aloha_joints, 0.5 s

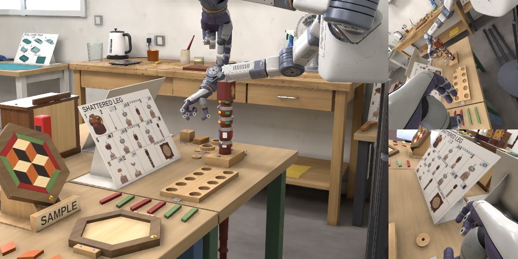R joints 30 50 -27 57 102 -62 -46, 571 -422 117, -10 36 -93, 89 44 8, 32, tips 16 14 109, 15 79 110, 6 43 74, -10 40 66, -21 39 60. L joints 136 81 -124 109 -47 83 116, 400 331 442, 0 0 -100, 3 100 0, 31, tips 13 -24 124, 21 -74 125, 4 -67 125, -10 -42 57, -22 -41 51. Torso joints 817. Base. Camera 282 1686 587, 13 -96 -23, -99 -14 0
[2.377, 1.411, -2.164, 1.898, -0.813, 1.444, 2.018, 0.32, 0.013, -0.024, 0.124, 0.021, -0.074, 0.125, 0.004, -0.067, 0.125, -0.010, -0.042, 0.057, -0.022, -0.041, 0.051, 0.527, 0.872, -0.477, 0.986, 1.785, -1.076, -0.811, 0.33, 0.016, 0.014, 0.109, 0.015, 0.079, 0.110, 0.006, 0.043, 0.074, -0.010, 0.040, 0.066, -0.021, 0.039, 0.060, 0.817, 0.000, 0.000, 0.000]

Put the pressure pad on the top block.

[2.365, 1.416, -2.168, 1.906, -0.822, 1.430, 2.010, 0.33, 0.013, -0.024, 0.124, 0.021, -0.074, 0.125, 0.004, -0.067, 0.125, -0.010, -0.043, 0.057, -0.021, -0.041, 0.052, 0.501, 0.729, -0.547, 0.926, 1.688, -1.002, -0.834, 0.33, 0.016, 0.014, 0.109, 0.015, 0.079, 0.110, 0.006, 0.043, 0.075, -0.010, 0.040, 0.065, -0.021, 0.039, 0.059, 0.817, 0.000, 0.000, 0.000]
